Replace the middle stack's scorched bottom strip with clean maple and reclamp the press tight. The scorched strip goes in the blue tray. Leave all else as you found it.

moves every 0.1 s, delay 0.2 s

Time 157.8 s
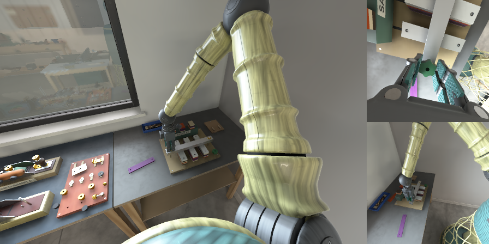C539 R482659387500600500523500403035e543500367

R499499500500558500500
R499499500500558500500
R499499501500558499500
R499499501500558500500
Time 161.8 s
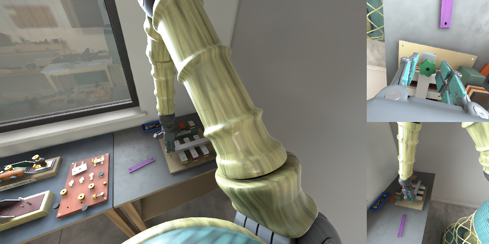C539 R482659387500600500462500592050e495490344

R500499500500444500500e528501514
R500499500500444500500
R500500500500443500500
R500500500500443500500
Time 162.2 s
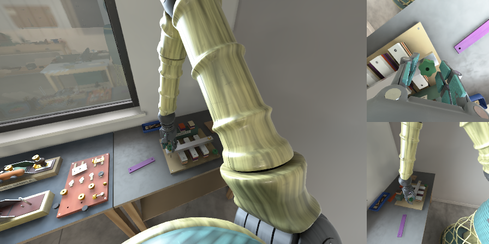C539 R482659387500600500405500532050e506490350

R500500499499443500500
R500500499500443500500
R500500500500444500500e535509517
R500500500500443500500
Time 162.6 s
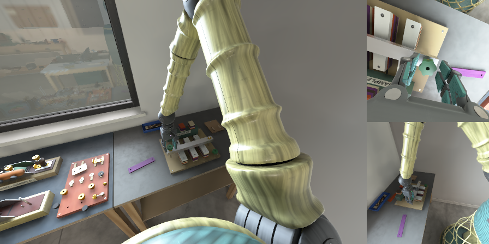C539 R482659387500600500414500450050e519491356

R500500500500443500500
R500500500500443500500
R500500499500443500500e541519517
R500500499500443500500
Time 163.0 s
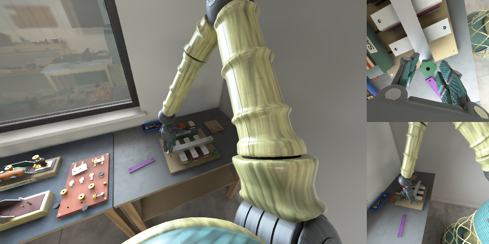C539 R482660387500600500481500402050e534496363

R500500500499444500500
R499500500499444500500
R499500499500443500500e531522512
R500500499500444500500
